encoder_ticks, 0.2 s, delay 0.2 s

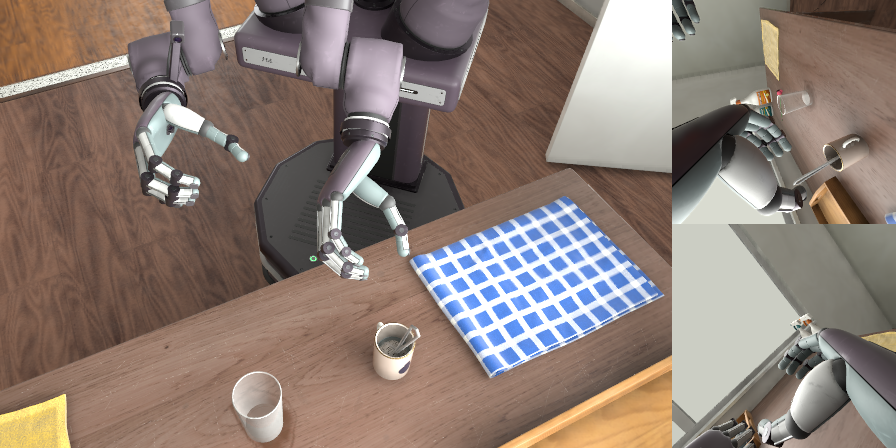R joints -7 32 -2 132 -30 -65 68, 621 -16 270, 32 94 -14, 94 -29 19, 71, tips 14 -1 140, 21 84 141, 4 85 140, -12 85 136, -27 88 120. L joints -60 46 -51 122 34 -25 -79, 620 204 176, 50 67 -55, -74 66 13, 50, tips 15 -9 140, 21 -74 141, 4 -74 141, -12 -75 136, -28 -78 121. Torso joints 480. Camera 1062 298 807, -59 -21 -78, -33 94 0
1965,2416,2030,3546,1702,1306,2825,71,14,-1,140,21,84,141,4,85,140,-12,85,136,-27,88,120,1360,2569,1472,3442,2439,1764,1144,50,15,-9,140,21,-74,141,4,-74,141,-12,-75,136,-28,-78,121,480

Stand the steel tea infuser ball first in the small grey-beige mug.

1965,2417,2030,3545,1703,1307,2825,71,15,-1,140,21,84,141,4,85,140,-12,85,136,-27,88,120,1285,2562,1422,3463,2480,1793,1127,50,15,-9,139,21,-74,141,4,-74,141,-12,-75,136,-28,-78,121,480
